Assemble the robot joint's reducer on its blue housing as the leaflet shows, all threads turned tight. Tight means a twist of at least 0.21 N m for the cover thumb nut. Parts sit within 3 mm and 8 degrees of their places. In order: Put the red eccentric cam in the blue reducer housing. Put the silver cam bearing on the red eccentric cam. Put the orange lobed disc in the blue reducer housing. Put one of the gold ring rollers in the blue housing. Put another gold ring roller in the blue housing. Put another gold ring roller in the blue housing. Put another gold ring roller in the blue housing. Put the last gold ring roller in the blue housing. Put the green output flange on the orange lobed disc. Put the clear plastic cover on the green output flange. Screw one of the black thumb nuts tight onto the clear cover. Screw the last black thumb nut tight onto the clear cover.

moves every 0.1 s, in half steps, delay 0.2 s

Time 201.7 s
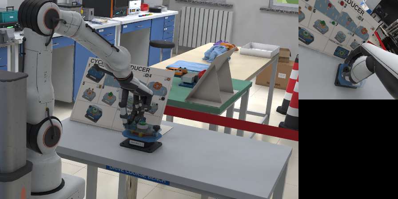C516 R491649723499600499562501578036t521535677i534593678m509593678r486557594l470556585e421541617

R502498521t501516497
R507498519t498516496m500501500
R512498516t495513497
R513500514t494508498
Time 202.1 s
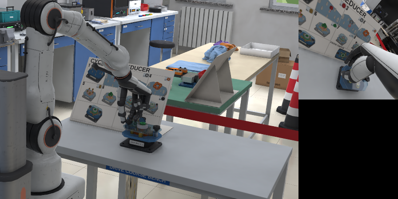C516 R490649727499600499563501578032t527539677i534593678m509592678r486557594l470556585e422541620

R514500510t494501499
R514498508t494498500
R515500504t495495501
R516500502t497493502
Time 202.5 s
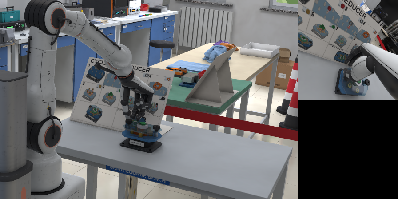C516 R493649730500600499562501578021t522551674i534593678m509593678r486557594l470556585e424542623

R515498498t497492502
R514498496t498492501
R513500491t499492501
R512502489t499492501
